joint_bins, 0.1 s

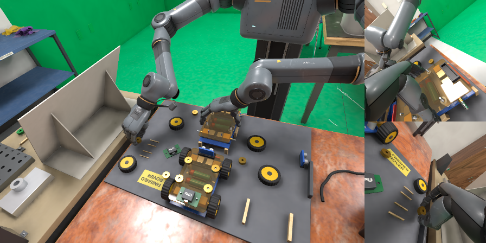R joints 49 58 -67 88 25 -56 59, 697 -306 43, 9 -29 -95, 99 -2 10, 10, tips 17 26 124, 25 62 126, 6 44 67, -13 41 60. L joints 61 45 -72 110 79 -47 -10, 489 -56 62, -3 -4 -100, -13 99 -3, 96, tips 17 19 119, 30 -111 121, 6 -109 124, -18 -109 120. Torso joints 594. Camera 992 161 595, -56 -45 -69, -53 84 -12

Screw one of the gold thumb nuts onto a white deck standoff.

129 137 126 143 134 141 112 0 128 128 128 128 128 128 128 128 127 128 129 128 128 128 128 128 128 128 128 255 128 131 127 128 124 125 128 125 126 128 125 126 129
